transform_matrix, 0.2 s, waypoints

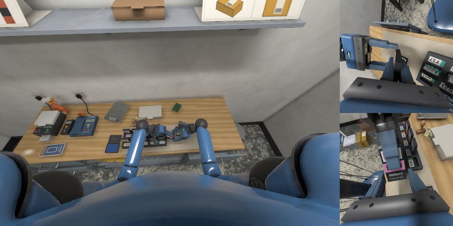R 400 -52 174, 0 71 -70, 100 0 0, 62. L 401 -16 190, 0 -70 -71, 0 71 -70, 18. Base. Camera 100 -4 947, 54 -3 -84, -6 -100 0
right matrix: -0.002 1.000 0.001 0.400 0.702 0.001 0.712 -0.052 0.712 0.001 -0.702 0.174; gripper: 0.062
left matrix: -1.000 0.003 -0.004 0.401 0.005 0.710 -0.704 -0.016 0.001 -0.704 -0.711 0.190; gripper: 0.018
base: 0.000 0.000 0.000

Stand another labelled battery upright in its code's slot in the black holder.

right matrix: -0.005 1.000 0.001 0.409 0.706 0.003 0.708 -0.073 0.708 0.004 -0.706 0.194
left matrix: -1.000 0.007 -0.002 0.401 0.006 0.706 -0.709 -0.006 -0.004 -0.709 -0.706 0.195; gripper: 0.015
